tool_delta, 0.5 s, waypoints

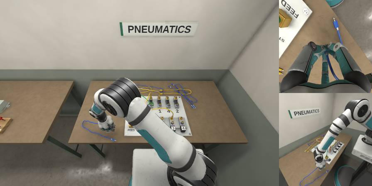R -226 859 362, 12 99 -2, -98 12 14, 8, tips 0 -8 142, 9 -3 145, 10 10 144, -9 10 144, -9 -3 145. Base. Camera 933, 0 77 64, 100 0 0

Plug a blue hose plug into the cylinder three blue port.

R437523447500500500492t500508495i481499489m480491487r519493488l521499487
